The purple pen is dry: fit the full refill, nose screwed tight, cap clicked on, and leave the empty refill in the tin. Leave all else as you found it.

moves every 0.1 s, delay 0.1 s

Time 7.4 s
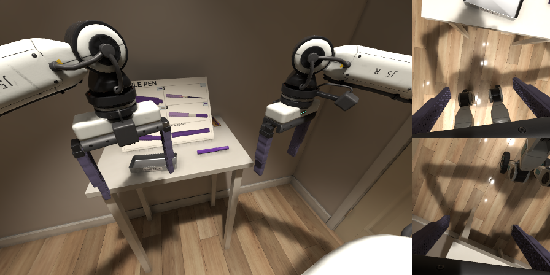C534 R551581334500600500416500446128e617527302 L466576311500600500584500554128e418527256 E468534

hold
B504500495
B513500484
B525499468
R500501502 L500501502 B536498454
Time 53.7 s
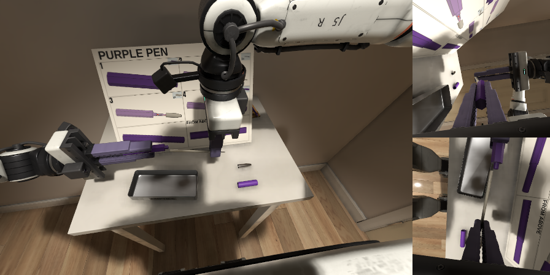C550 R505586303500600500490500600005e580516306 L470578302599500516500400500015e370540235 E492550

R450522478500506501500 L492500499
R469513486500504502500
R489504496
R499500500
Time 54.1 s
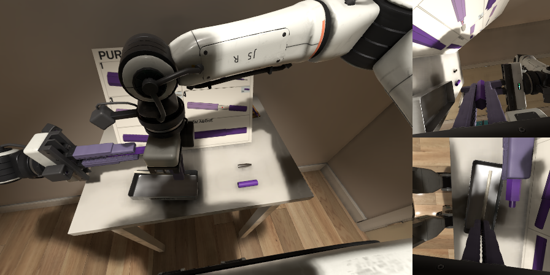C550 R486594294500600500498500600005e559519309 L463578301599500516500400500015e369540231 E492550

hold
hold
hold
L500500501
hold
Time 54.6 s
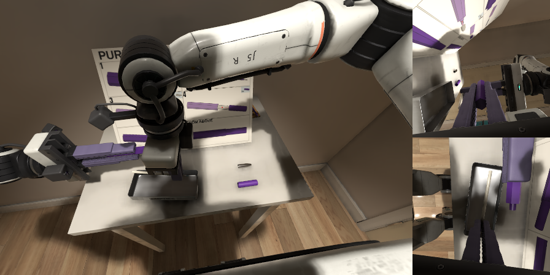C550 R485595294499600500498500600005e559519309 L463578301599500516500400500015e369540231 E492550

hold
hold
R500516500
R500531500500500499500
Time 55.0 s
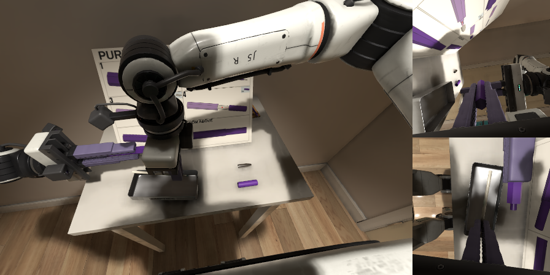C550 R485595294499600500498500600005e559519309 L463578301599500516500400500015e369540232 E492550

R500533500
R500527500
R500517500
R500507500500500500512
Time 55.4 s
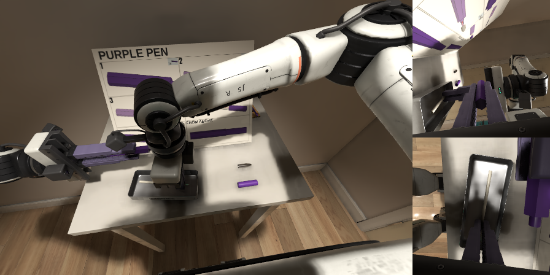C550 R485609294500600500498500600005e557526310 L463578301599500516500400500015e369540232 E492550

hold
hold
hold
hold
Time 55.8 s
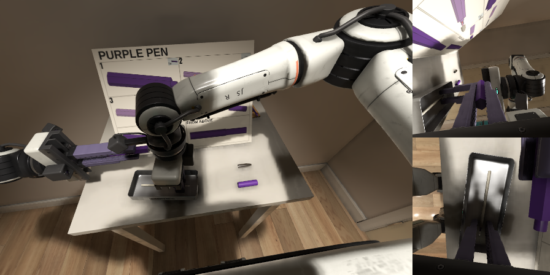C550 R485610294500600500498500600017e557527310 L463578301599500516500400500015e369540232 E492550

hold
hold
hold
hold
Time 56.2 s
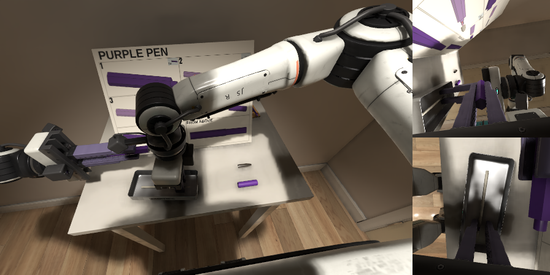C550 R485610294500600500498500600017e557527310 L463578301599500516500400500015e369540232 E492550

hold
R501482500
R504466502500501500503 L503500501
R518468509500505501500 L519500502
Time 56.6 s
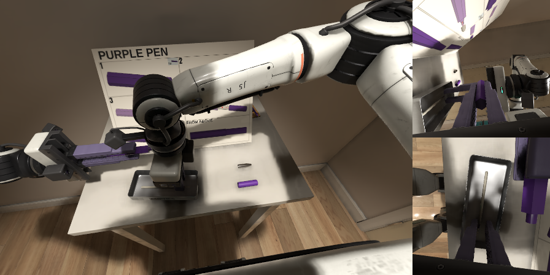C550 R486604294500600500499500600017e558525310 L463578301599500516500400500015e369540231 E492550

R534478517499509502500 L536500505
R545489524498511502500e553495494 L544500507e510501527
R550497526497513502500 L544500506
R552500527498514502500 L544500506
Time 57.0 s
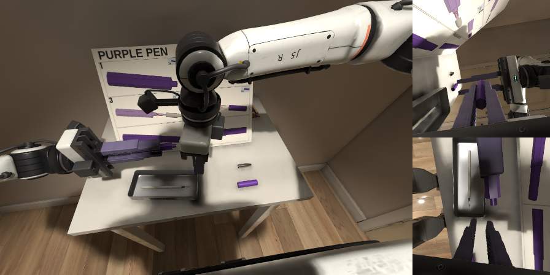C550 R501596303497600499513502599020e575520308 L479578304599500515500400500015e372541240 E492550

R553501527498513501500 L541500505500500500500
R553501527498513501500 L525500503
R552501527498514501500
R552501527498514501500e539505476 L500500500
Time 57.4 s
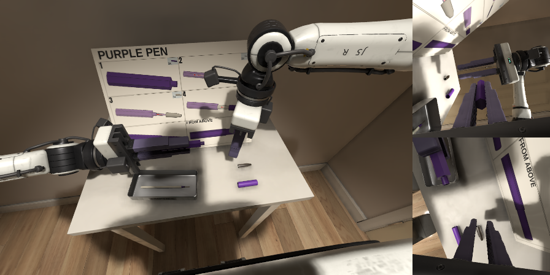C550 R525596315493600496533506594020e600524301 L493578306599500515500400500015e376544250 E492550

R552501528498514501500
R549500532498515502500
R544501536498518503500
R534501545499523504500
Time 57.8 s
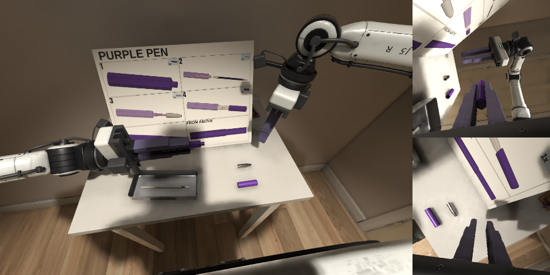C550 R547596329488599495554511584020e615528291 L493578306599500515500400500015e376544251 E492550

R522501553499527504500
R506500558500529505500
R494501561500530506500e475500522
R488501562501530506500e469499525
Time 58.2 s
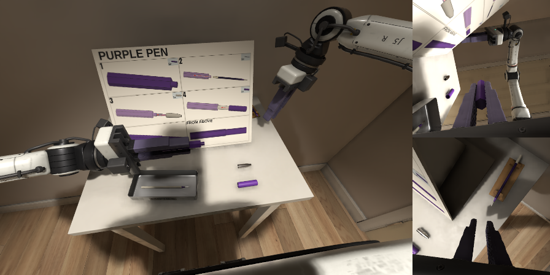C550 R554597353478598499582519554020e615530292 L493578306599500515500400500015e376544251 E492550

R486501558501529505500
R490500536501518503500
hold
hold
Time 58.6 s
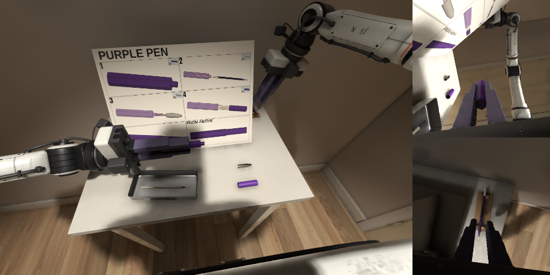C550 R550597372473596506594525525020e602531301 L493578306599500515500400500015e377544250 E492550

L500500500
hold
hold
R497511501
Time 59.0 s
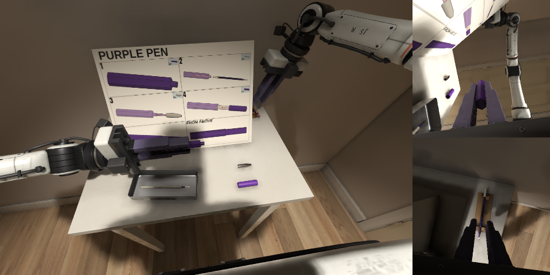C550 R550597372473596507594524525020e602531301 L493578306599500515500400500015e376544251 E492550

R494522502
R493524502
R494519501
R497511501
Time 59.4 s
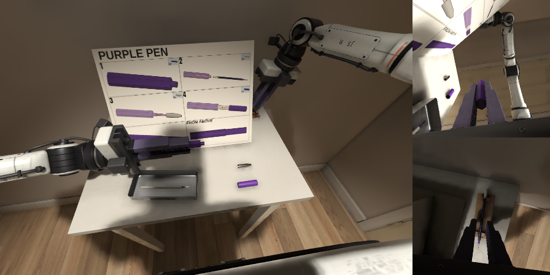C550 R547605373473596507594524525020e601534302 L493578306599500515500400500015e376544251 E492550

R499505501
R499502500
hold
hold
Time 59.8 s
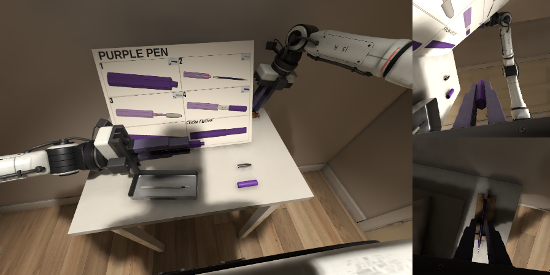C550 R547608373473596507594524525020e600535302 L493578306599500515500400500015e376544251 E492550

R501500500500500500480
hold
hold
hold
hold
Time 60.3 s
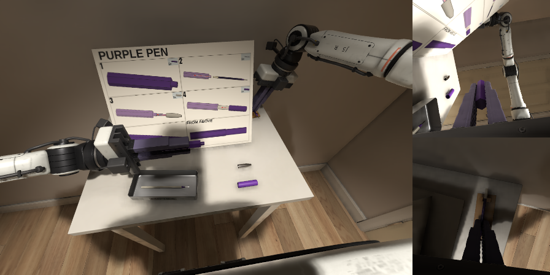C550 R547608373473596507594524525004e600535302 L493578306599500515500400500015e376544251 E492550

hold
R506481497500499500500
R512464490501496499500
R516467471501488498500
R519479452501480497500
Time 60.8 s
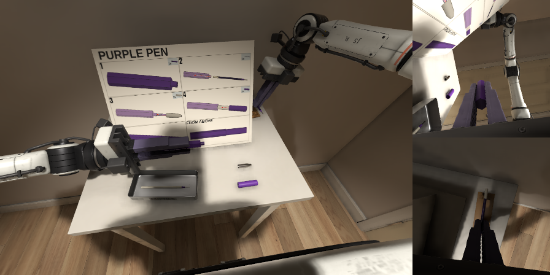C550 R550600371473596508593524528004e604532300 L493578306599500515500400500015e376544251 E492550

R520485443501475497500
R519488439501473496500e534495467
R514489438502470496500e529497468
R506488438502468496500e523500472
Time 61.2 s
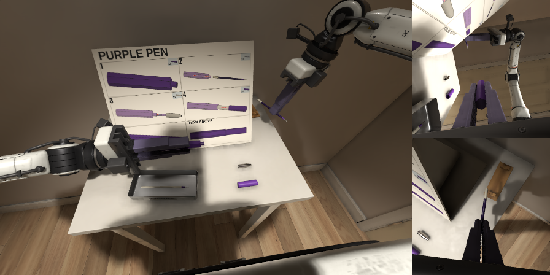C550 R558592348477597503579517559004e620529287 L493578306599500515500400500015e376544251 E492550

R489487444503465496500e511498485
R470486452503463496500e497491502
R455486463503464497500
R445487473504466498500
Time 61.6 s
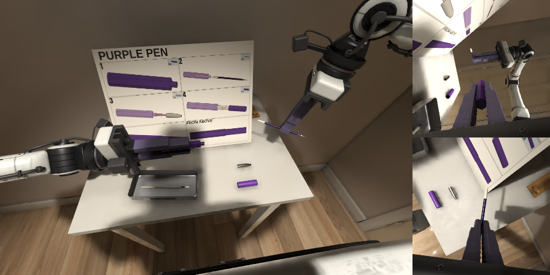C550 R554586324483599499539508592004e626527280 L493578306599500515500400500015e376544251 E492550

R442488478504468499500
R444489480504472500500
R454493486502482500500e467487524
R467497493501493500500
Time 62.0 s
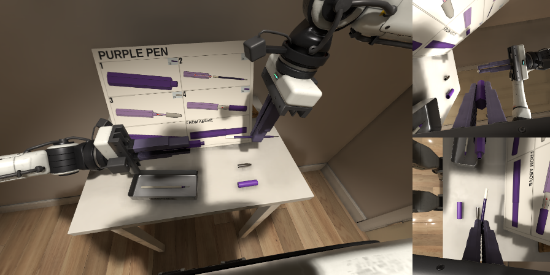C550 R530580312487599498492501600004e611521293 L493578306599500515500400500015e376544251 E492550

R483499497500498501500
hold
hold
hold
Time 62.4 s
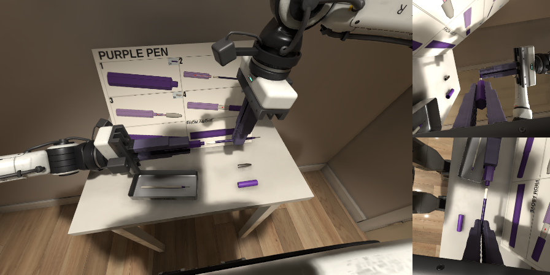C550 R521579310487599498485500599004e604519297 L493578306599500515500400500015e376544251 E492550

R497500500
R495500499
R495500499
R496500499
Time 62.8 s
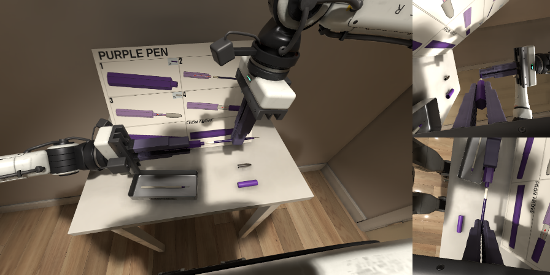C550 R520580310486599498485500599004e603518298 L493578306599500515500400500015e376544251 E492550

R497500500
hold
R500500500
hold
